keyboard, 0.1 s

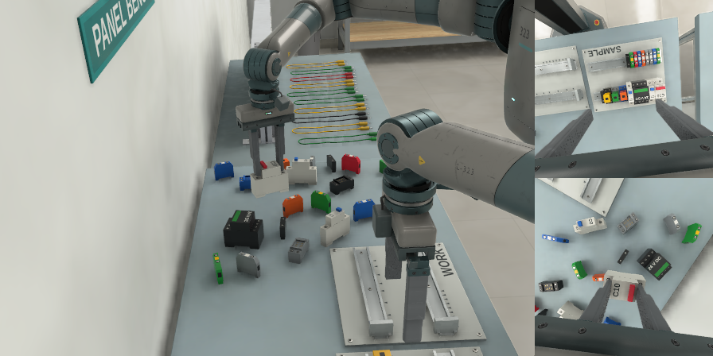R -38 668 1304, -1 100 0, -94 -1 -35, 48. L 162 587 694, 0 100 0, 0 0 -100, 128. Base. Camera 834, -3 47 88, 100 6 0

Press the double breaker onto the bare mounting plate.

R> d14 r1 s26 q10 x11
